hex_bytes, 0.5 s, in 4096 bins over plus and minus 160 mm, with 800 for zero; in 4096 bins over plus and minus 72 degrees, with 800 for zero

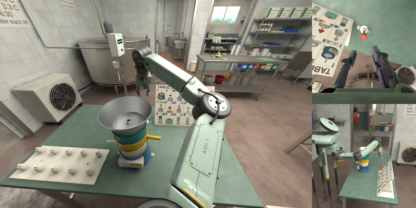R -80 335 573, -7 97 25, -96 0 -29, 42. Base. Camera 587, 0 58 81, 100 0 0

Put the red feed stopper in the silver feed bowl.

8C57E2C267796B96B3A6C800800800
